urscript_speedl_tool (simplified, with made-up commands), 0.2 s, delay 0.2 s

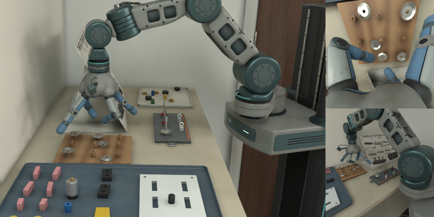R -163 439 1139, 1 100 1, -67 0 74, 37, tips 0 -28 127, 124 0 138, 0 28 127, -124 0 138. Base. Camera 504, 1 32 95, 100 -4 0

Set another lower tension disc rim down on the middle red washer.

speedl(in_tool([0.001, 0.003, -0.001, 0.00, 0.00, 0.00]), a=5)
rq_move(195)
set_thumb([0.000, 0.000, 0.000])
set_index([0.000, 0.000, 0.000])
set_middle([0.000, 0.000, 0.000])
set_ring([0.000, 0.000, 0.000])
set_base([0.000, 0.000, 0.00])
